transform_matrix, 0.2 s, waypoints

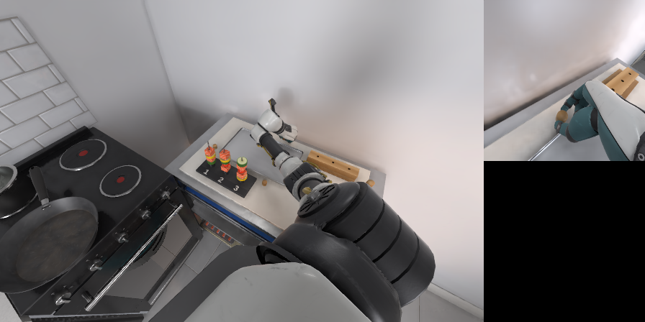R 397 -673 61, 29 -27 -92, -68 -73 0, 7, tips 15 32 124, 15 64 125, 7 44 64, -9 41 58, -21 40 52. Base. Head -43 50. Camera 48 -58 688, 47 -43 -77, -68 -73 0
matrix: 0.675 -0.681 0.286 0.397 -0.626 -0.732 -0.268 -0.673 0.391 0.002 -0.920 0.061; gripper: 0.007; thumb: 0.015 0.032 0.124; index: 0.015 0.064 0.125; middle: 0.007 0.044 0.064; ring: -0.009 0.041 0.058; little: -0.021 0.040 0.052
base: 0.000 0.000 0.000
head: -0.745 0.880

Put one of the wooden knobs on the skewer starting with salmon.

matrix: 0.744 -0.594 0.307 0.398 -0.548 -0.805 -0.228 -0.629 0.382 0.001 -0.924 0.092; gripper: 0.000; thumb: 0.015 0.040 0.122; index: 0.016 0.057 0.123; middle: 0.007 0.045 0.063; ring: -0.010 0.042 0.057
